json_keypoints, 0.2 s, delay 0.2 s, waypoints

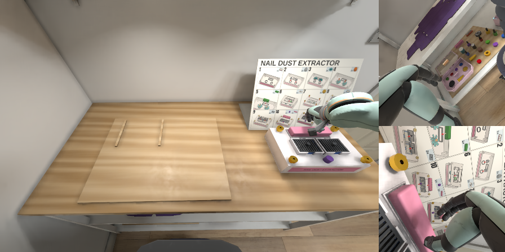R 529 -471 916, 0 -50 -87, 100 1 0, 41, tips 13 13 104, 18 66 106, 3 66 105. L 70 331 469, 0 0 -100, -100 0 0, 81, tips 13 10 103, 18 -89 104, 3 -89 105. Base. Head 0 38. Camera 174 -1 1312, 66 0 -75, 0 -100 0
{"right": {"points": [528.6, -410.9, 1019.9, 498.7, -471.3, 916.1, 559.6, -470.7, 916.0], "thumb": [12.6, 12.6, 104.4], "index": [17.5, 66.2, 105.7], "middle": [3.4, 66.1, 105.4]}, "left": {"points": [70.5, 330.7, 589.3, 19.8, 331.0, 469.4, 120.4, 331.0, 469.1], "thumb": [12.7, 10.3, 103.3], "index": [17.8, -89.0, 104.3], "middle": [3.4, -89.5, 105.3]}, "base": [0.0, 0.0, 0.000], "head": [0.000, 0.662]}

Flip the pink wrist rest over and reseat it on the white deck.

{"right": {"points": [527.9, -412.8, 1005.5, 498.3, -471.9, 900.7, 559.6, -471.8, 901.3], "thumb": [12.7, 12.2, 104.6], "index": [17.6, 66.0, 105.7], "middle": [3.4, 66.4, 105.4]}, "left": {"points": [70.4, 330.9, 589.3, 19.9, 330.8, 469.3, 120.5, 330.7, 469.2]}, "base": [0.0, 0.2, 0.000], "head": [-0.012, 0.660]}
